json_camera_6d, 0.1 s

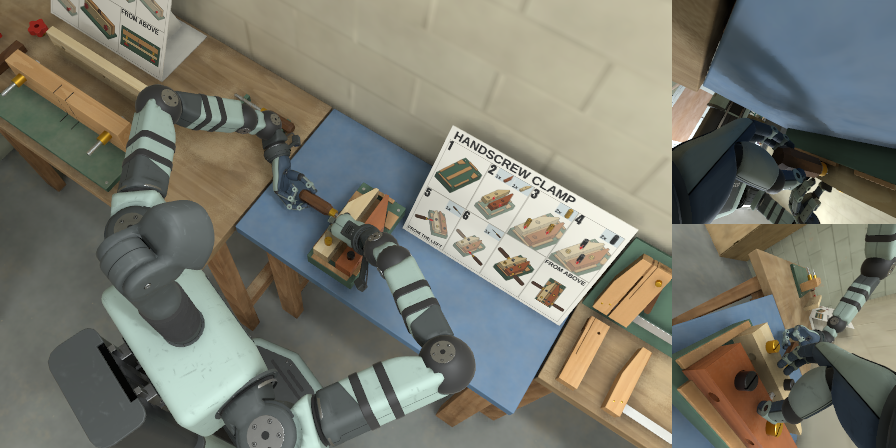R 29 25 1385, 16 9 98, -83 -53 18, 48, tips 12 9 104, 20 69 105, 5 70 105, -8 34 55. L -66 -63 1459, 82 52 -24, 49 -85 -17, 26, tips 12 -20 105, 20 -57 106, 6 -58 105, -8 -34 55. Base. Camera 2215, 0 -41 -91
{"right": {"position": [0.029, 0.025, 1.385], "rotation": [-0.540, 0.841, 0.010, -0.827, -0.533, 0.178], "gripper": 0.048, "thumb": [0.012, 0.009, 0.104], "index": [0.020, 0.069, 0.105], "middle": [0.005, 0.070, 0.105], "ring": [-0.008, 0.034, 0.055]}, "left": {"position": [-0.066, -0.063, 1.459], "rotation": [0.290, -0.020, 0.957, 0.494, -0.853, -0.167], "gripper": 0.026, "thumb": [0.012, -0.020, 0.105], "index": [0.020, -0.057, 0.106], "middle": [0.006, -0.058, 0.105], "ring": [-0.008, -0.034, 0.055]}, "base": [0.000, 0.000, 0.000]}

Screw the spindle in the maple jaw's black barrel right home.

{"right": {"position": [0.030, 0.028, 1.388], "rotation": [-0.542, 0.840, 0.006, -0.827, -0.535, 0.173], "gripper": 0.048, "thumb": [0.016, 0.009, 0.105], "index": [0.020, 0.070, 0.105], "middle": [0.005, 0.070, 0.105], "ring": [-0.008, 0.034, 0.056]}, "left": {"position": [-0.065, -0.063, 1.459], "rotation": [0.425, -0.266, 0.865, 0.386, -0.811, -0.439], "gripper": 0.010, "thumb": [0.013, -0.025, 0.104], "index": [0.020, -0.055, 0.105], "middle": [0.006, -0.056, 0.104], "ring": [-0.008, -0.034, 0.054]}, "base": [0.000, 0.000, 0.000]}
